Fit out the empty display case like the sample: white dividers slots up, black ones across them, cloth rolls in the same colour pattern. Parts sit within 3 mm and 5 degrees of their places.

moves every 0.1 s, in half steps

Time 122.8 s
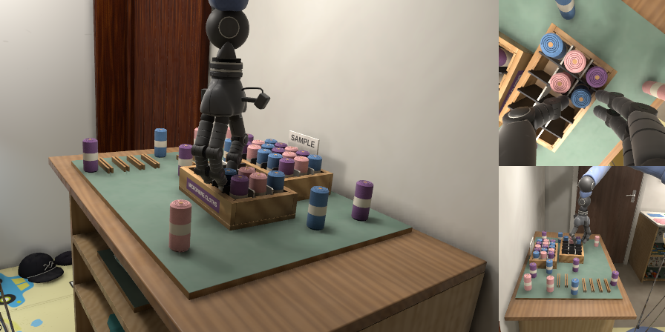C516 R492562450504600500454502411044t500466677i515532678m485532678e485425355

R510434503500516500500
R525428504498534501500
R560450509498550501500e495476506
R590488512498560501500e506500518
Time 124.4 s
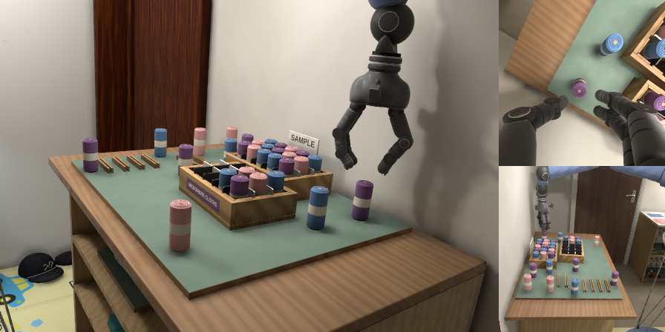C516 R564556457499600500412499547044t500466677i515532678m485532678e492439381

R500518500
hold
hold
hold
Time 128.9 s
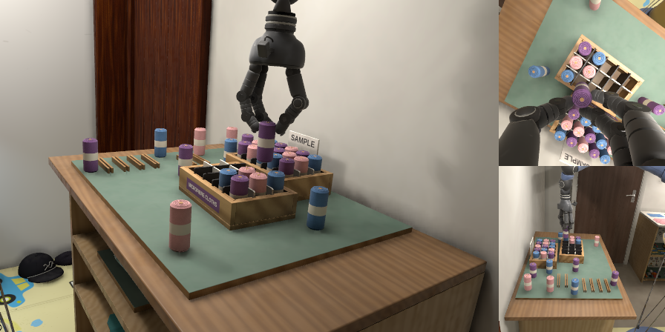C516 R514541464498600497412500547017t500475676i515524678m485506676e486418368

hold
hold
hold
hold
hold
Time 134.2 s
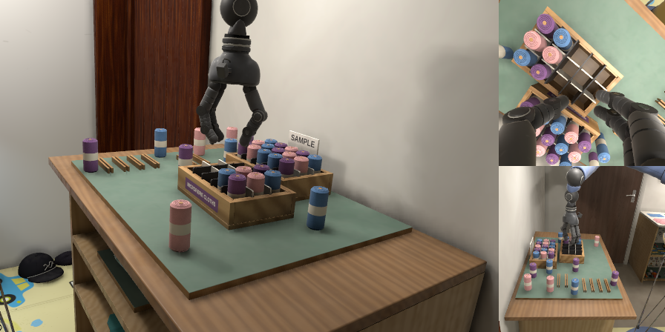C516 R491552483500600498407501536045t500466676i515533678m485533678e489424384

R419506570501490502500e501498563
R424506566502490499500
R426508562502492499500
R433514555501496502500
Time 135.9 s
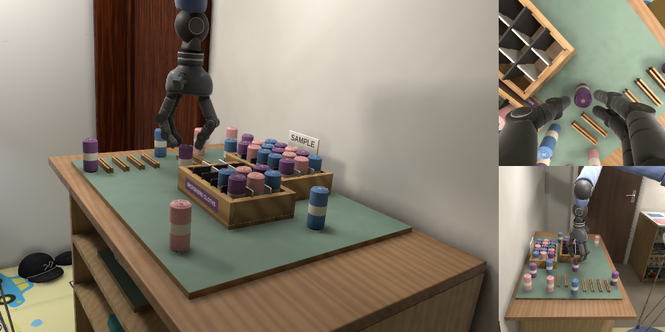C516 R467563504500600500404500527037t500470676i515529678m485529678e490431408

R498526501t500505500i500496500m500496500
R498516501t500505500i500495500m500496500
Rt500505500m500496500
Rt500505500i500496500m500496500
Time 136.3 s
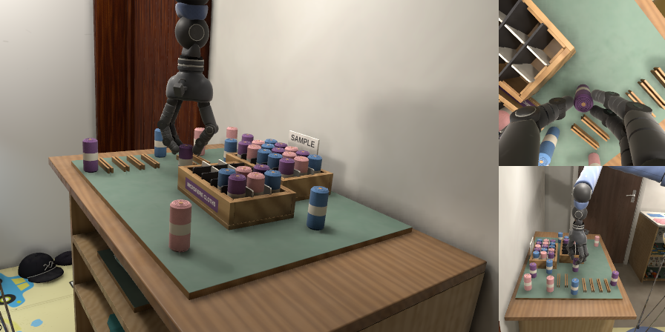C516 R467566503500600500404500527028t500475677i515525678m485525678e490433409

Rt500499500i500501500m500496500
R498502501t500499500m500496501
Rt500503499i500498499m500499500
Rt500508498i500495499m500499499
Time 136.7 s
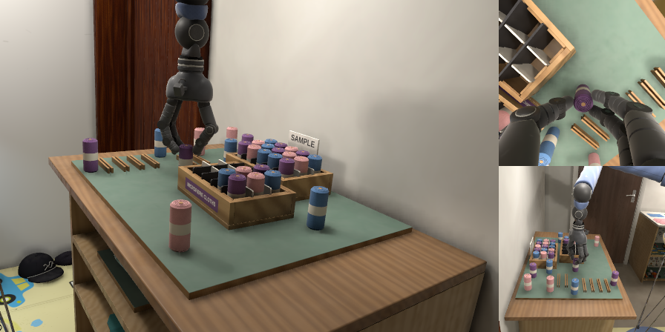C516 R467566503500600500404500527027t500475677i515525678m485523678e490433408

R496498501i500494499m500498499
R496482501t500507498m500496499
R500462500499498498500i500493498m500495498
R505440494500490500500t500507498
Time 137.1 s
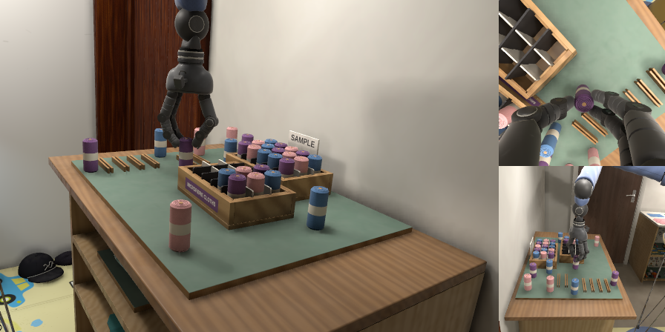C516 R468560503500600500403500526025t500477676i515525678m485523678e490430408

R511426485498482501500
R528436463498476501500m500496499e490442448
R543456443498470501500t500508498i500493498m500495499e492452430
R553466430500466500500t500509497i500492498e492462417
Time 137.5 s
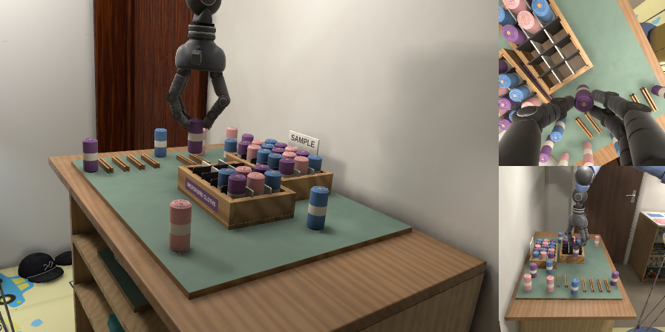C516 R475546493500600500400500505024t500477677i515525678m485523678e488419396

R555470429500466500500t500510497i500491498m500493498e491466418
R557472428498466501500e488468420
R555470429498466501500e486470424
R553472430498470501500t500509497i500491497e483472428
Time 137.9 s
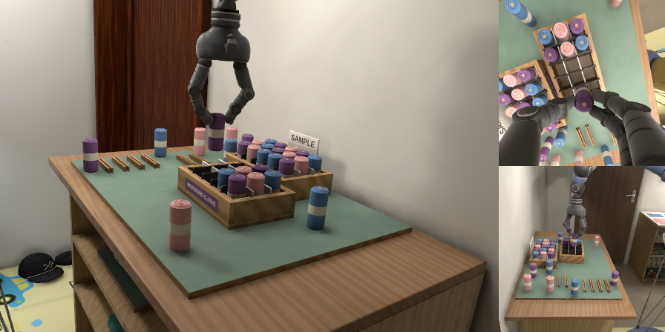C516 R489540476499600500402499479024t500477677i515525678m485523678e486413379

R553474433498474501500e483476431
R544488442500482500500e487488443
R536502455499490498500
R518516477
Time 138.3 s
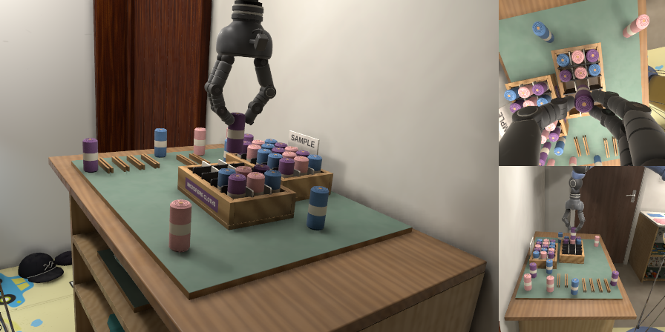C516 R498538464499600500405499468024t500477677i515524678m485523678e483410366

R504524495
R497516502
R497506502
hold
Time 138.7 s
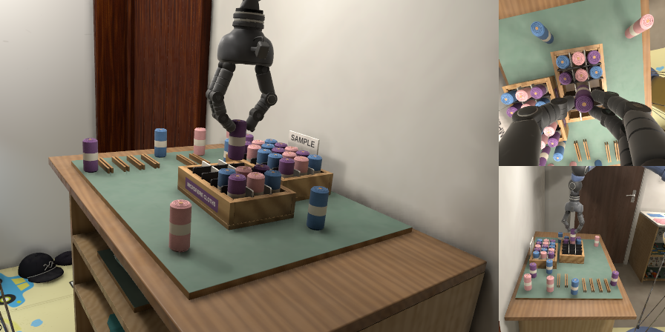C516 R499541464499600499405499468024t500477677i515524678m485523678e484412366

hold
hold
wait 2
R496510505497494500500
R496522508497488500500
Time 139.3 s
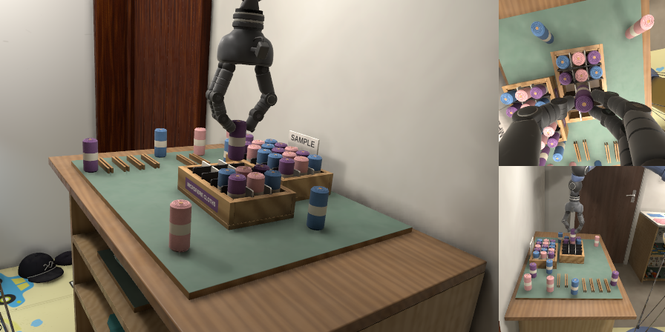C516 R498542464499600499406499466024t500477677i515524678m485523678e484412367

R497532507
R497538502
R496544501
R497548500e509524509
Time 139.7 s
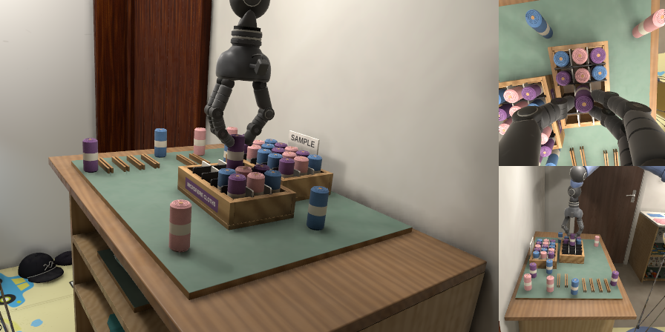C516 R498550465499600498407499463024t500477677i515524678m485523678e486417369

R498548501e507522507
R497544502
R496536501
R497526500
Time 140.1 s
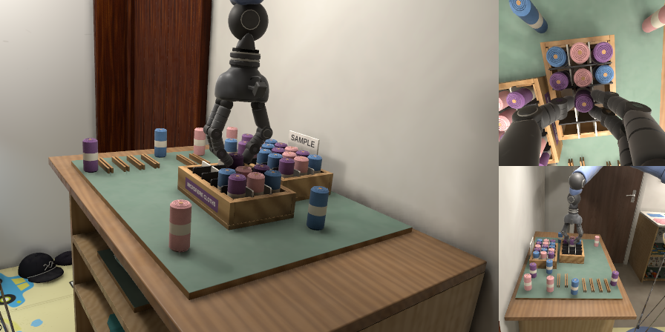C516 R498560465499600498407499463024t500477677i515524678m485523678e488423372

R498520501
R498514501
R498508501
R498506501
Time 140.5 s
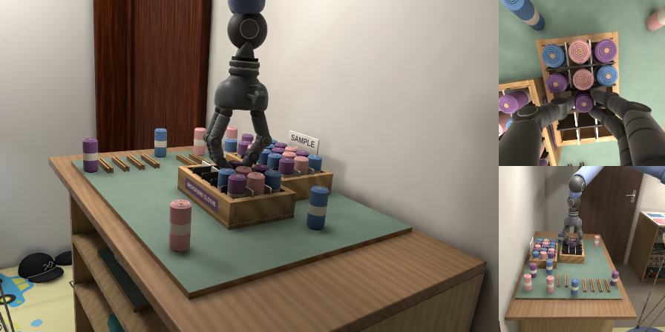C516 R498563465499600498407499463024t500477677i515524678m485523678e488425372

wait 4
Rt500507498i500493498m500495499
Rt500502499i500498499m500498499
Rt500499500i500501500m500501500
Rt500498500i500502500m500502500
Rt500497500i500503500m500503500
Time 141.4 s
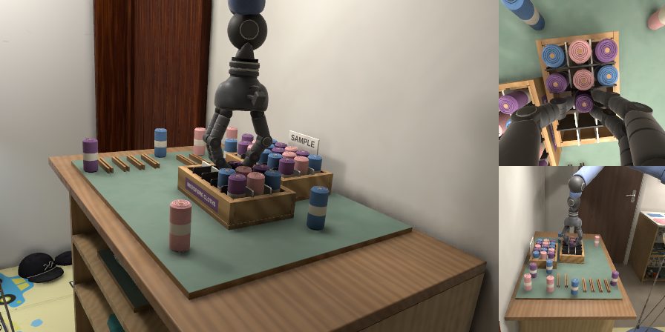C516 R498563465500600498407499463028t500475677i515526678m485525678e489425372

Rt500496500i500504500m500504500
Rt500491500i500508500m500509500
Ri500505500m500506500
hold
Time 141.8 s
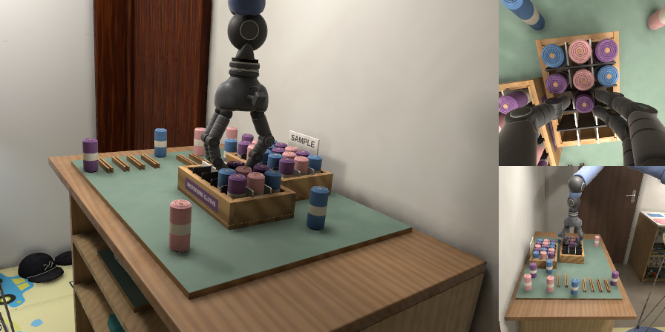C516 R498563465499600498407499463043t500467677i515533678m485532678e489425372

hold
hold
hold
R497482502
R500460500
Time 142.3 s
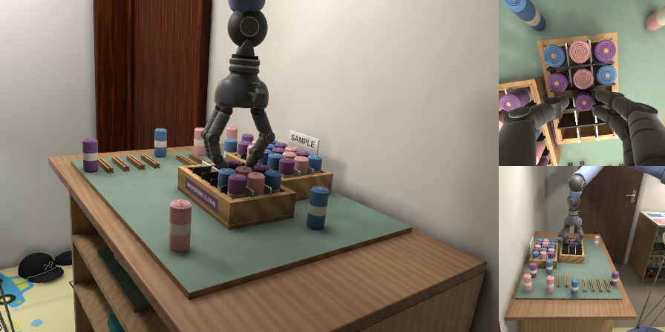C516 R498560465500600498407499463044t500466677i515533678m485532678e488424372

R513446491e487462482
R532444480500498500500e485460472
R556466465e487476465
R575494454e493498466
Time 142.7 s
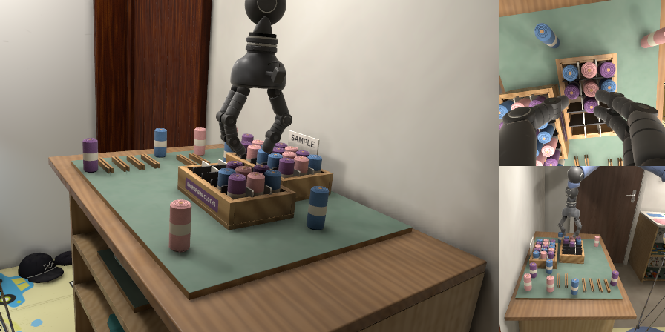C516 R508551459499600498407499462044t500466677i515533678m485532678e485418366

R583506448502498499500e494506465
R583508448e494506467
R582506449e496506473
R577506453e499512481
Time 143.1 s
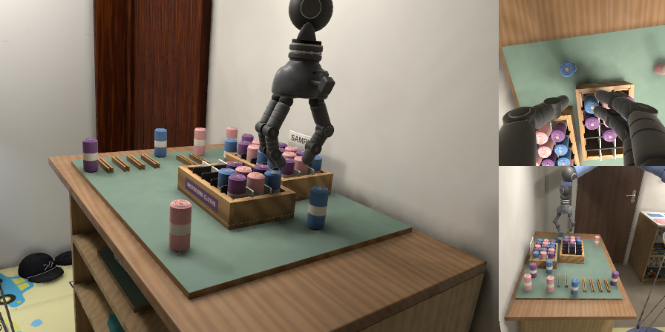C516 R527553447499600499408499461044t500466677i515533678m485532678e484419359

R569510459e504534478
R553520465e507546478
R529526482e506530491
R509526496e503516498
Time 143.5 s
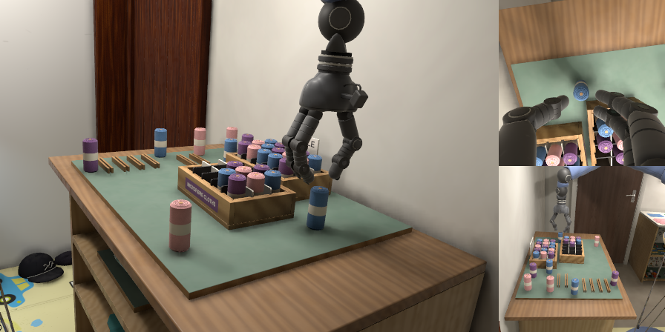C516 R538557440499600499408499461044t500466677i515533678m485532678e485426355

R500514503e502508503
Re500502500
hold
hold
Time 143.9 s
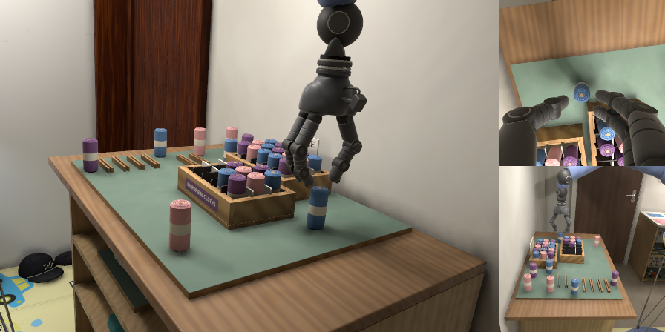C516 R538558440500600499408500461044t500466677i515533678m485532678e486427356

hold
R496516505501498502500t500505500i500495500m500495500
R496530508
R496532505502500499500t500505500i500495500
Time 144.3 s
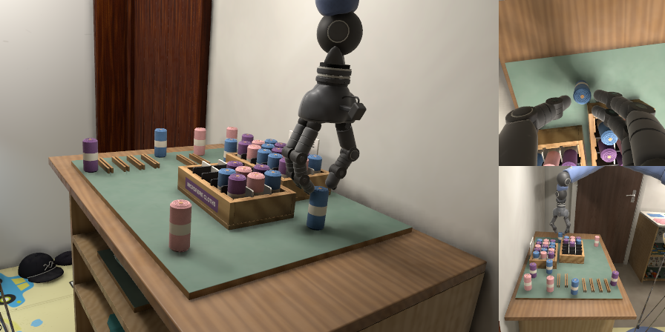C516 R537563441499600500408499461036t500470677i515529678m485528678e486430357

R495524503t500505500i500495500m500496500
R496514501t500505500i500495500m500496500
Rt500505500i500495500m500496500
Rt500501500i500499500m500496500
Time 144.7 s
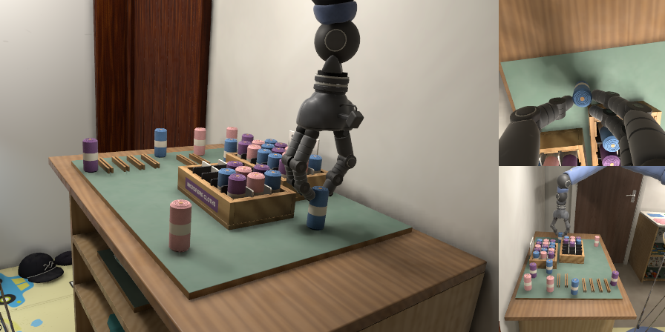C516 R537565441500600500408500461028t500474677i515525679m485524678e487432356

Rt500499500m500496501
Rm500496500
Rm500495500
Rm500494500
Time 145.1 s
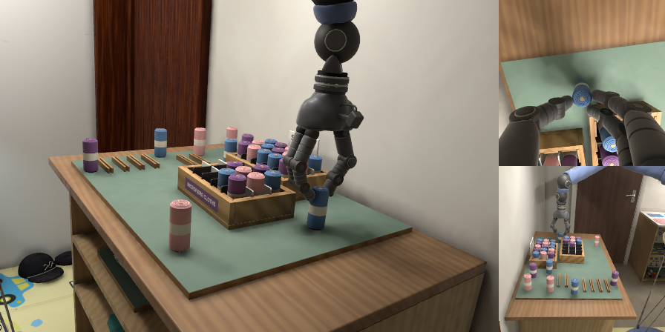C516 R537565441500600500408500461027t500473677i515525678m485519678e487432356

Rm500495500
Rm500495500
Rm500494500
hold
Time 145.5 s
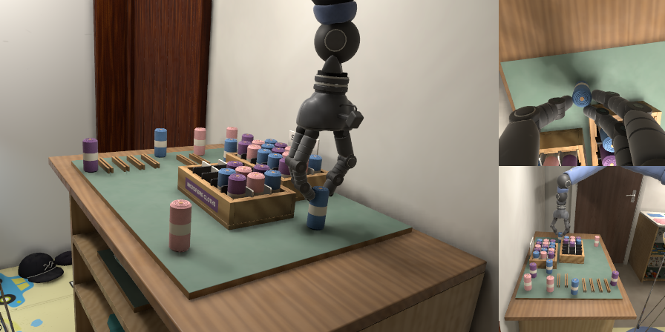C516 R537565441500600500408500461023t500473677i515525678m485513678e487432356

Rm500494500
Rt500501500i500498500m500499500
Rt500505499i500496499m500498499
Rt500509497i500493498m500496497
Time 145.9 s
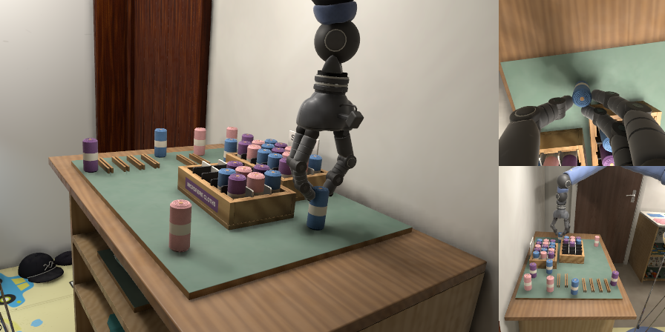C516 R537565441500600500408500461020t500474677i515525678m485509678e487432356

Rt500507498m500496498
Rt500507498i500492498m500496499
R498498501
R498480501m500499500
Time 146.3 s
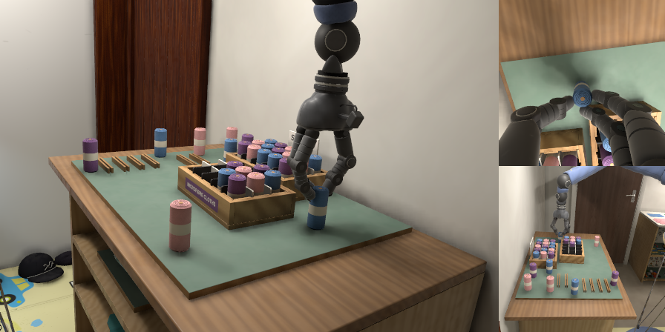C516 R537565441500600500408500461017t500476676i515525678m485506677e487432356

R497458502500498500500i500491497
R497434502500490500500e490454500
R497416502498482501500
R489410505497478500500
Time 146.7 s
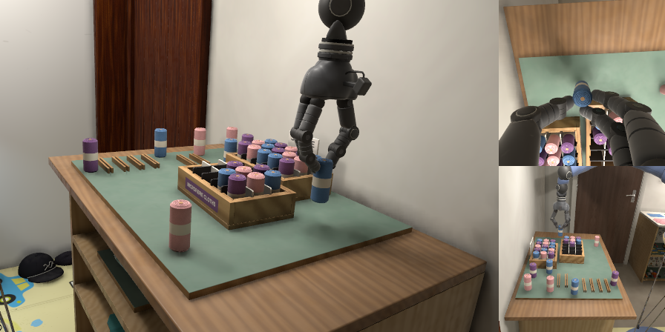C516 R537549442500600500412500452017t500476676i515525678m485507677e484423355

R474418509497474500500t500507497m500499499
R447442518499470498500t500508497i500490497m500498499
R419470528498468501500t500509497i500489497e488466501
R407486534498466501500m500498499e493472510
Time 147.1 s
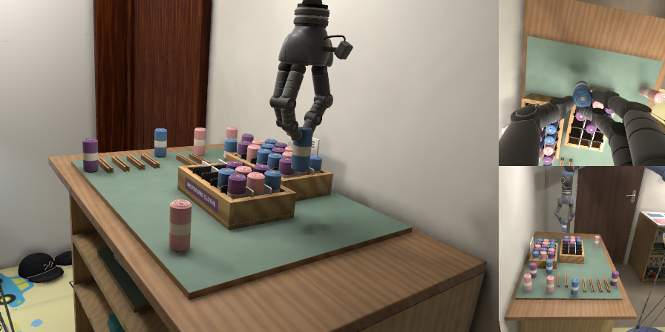C516 R524538446501600499426500433017t500476676i515525678m485506677e481413354

R402492538497464500500e494476509
R401494536499464498500e495480511
R402496535498468501500e496482512
R404496534498472501500e499484516
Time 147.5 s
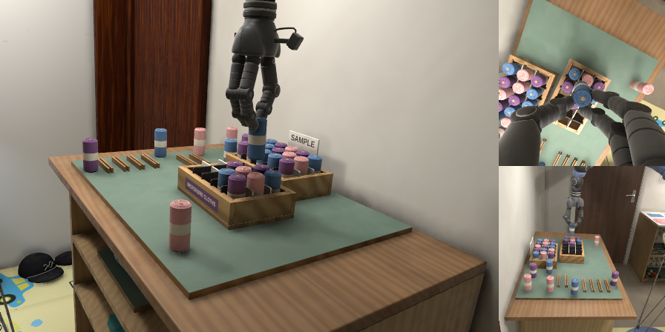C516 R502536454503600498446500416016t500476676i515525678m485506676e480408357

R406496533498474501500e500486517
R420504530501482502500e501492519
R439518524501490502500
R465526513
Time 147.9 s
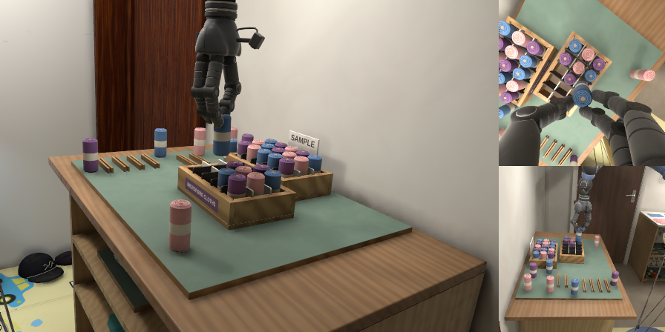C516 R486538460503600499456500410016t500476676i515525678m485506676e481406362

R488526504
R498516501
R498506501
hold
hold
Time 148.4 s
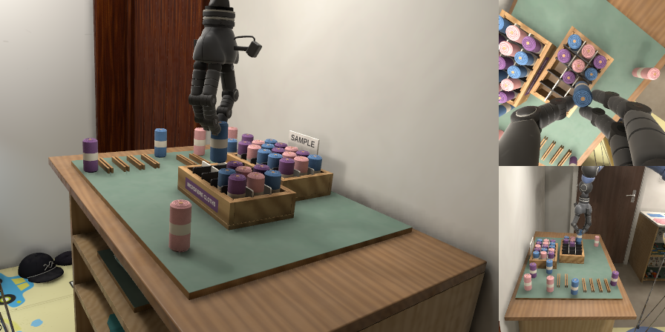C516 R486541460503600499456500410016t500476676i515525678m485506676e482409363

hold
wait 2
R498510504497502502500
R497520507493504505500
R497528507
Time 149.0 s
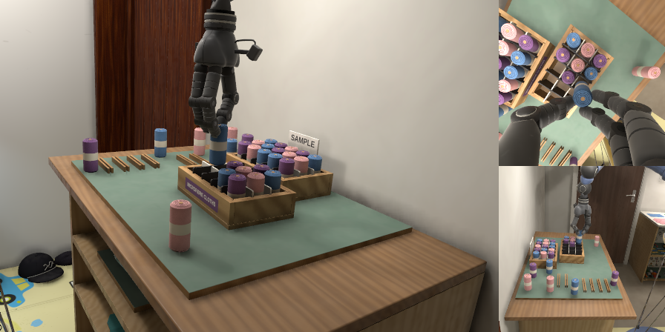C516 R486543460500600497455497411016t500476676i515525678m485506676e483410366

R497536502i500488496m500499500
R497544500
R497548500
R497548500e509524509
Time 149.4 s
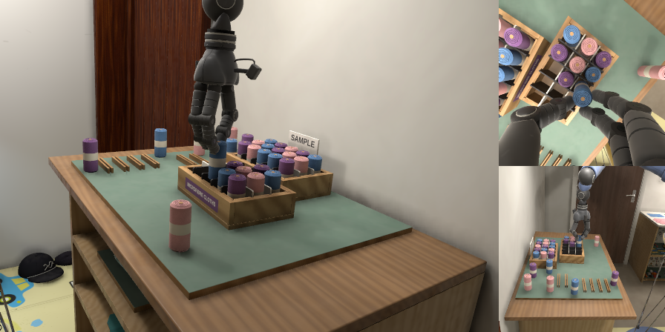C516 R486553460500600496454496411016t500476676i515525678m485506677e485416368

R497544502
R497536502
R498528501
R498518501
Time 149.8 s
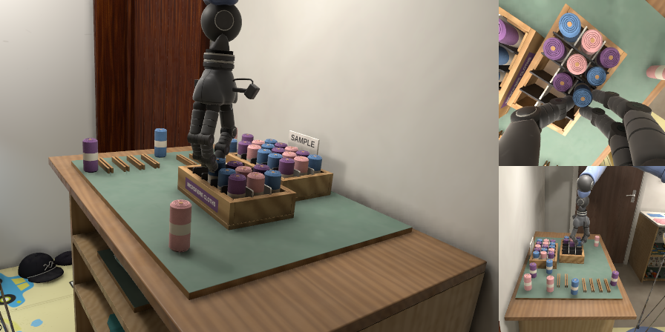C516 R486561460500600496454496411016t500476676i515525678m485506677e487421370

R497512502
R497510502
R498508501
hold
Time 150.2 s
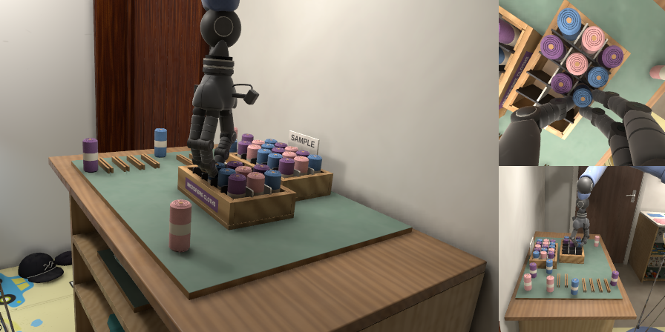C516 R486563460500600496455497411016t500476676i515525678m485506677e488423370

hold
hold
Rt500504499i500494498m500499500
Rt500499500i500499500m500499500
Rt500498500i500501500m500502500
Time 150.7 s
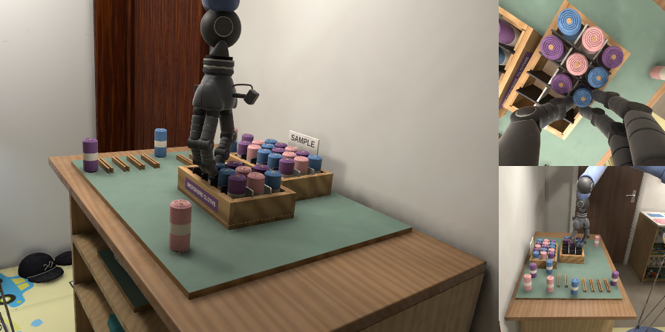C516 R486563460500600496455497411018t500475676i515526678m485506677e488423370

Rt500497500i500502500m500503500
Rt500496500i500504500m500505500
Rt500492500i500508500m500515501
Rt500491500i500510499m500525501
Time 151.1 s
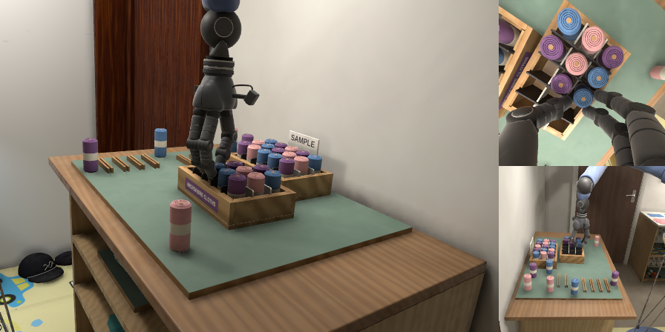C516 R486563460500600496454497411031t500470676i515532678m485515677e488423370

Rt500491500i500505499m500521501
Rt500493501i500499500
Rt500498500
Rt500502500
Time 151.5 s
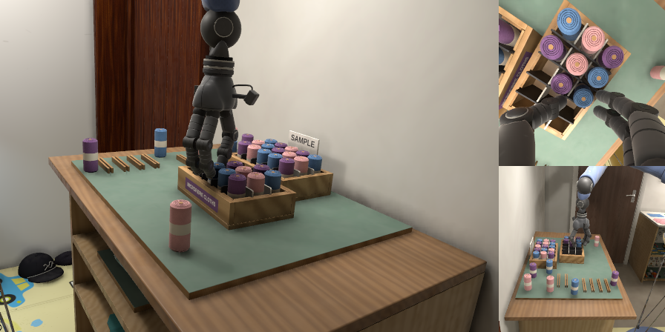C516 R486563460500600496454497411048t500463676i515533678m485532678e488423370

Rt500504500
hold
hold
hold
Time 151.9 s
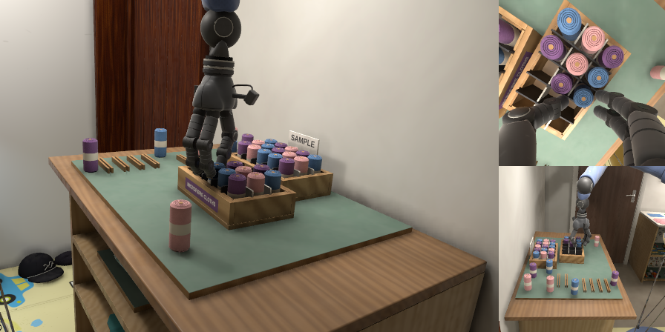C516 R486563460500600496455497411044t500466676i515533678m485532678e488423370

R497482502
R496462498500502500500
R494446485500520500500
R491442467500540500500e479464446
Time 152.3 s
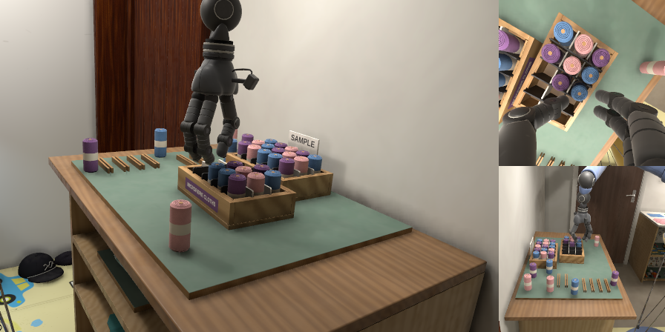C516 R486554458500600496445497416044t500466676i515532678m485532678e486419366

R488460442502562499500e476480421
R485482420502578499500e474502398
R485496413502584499500e473516396
R486500414500586500500e470518399
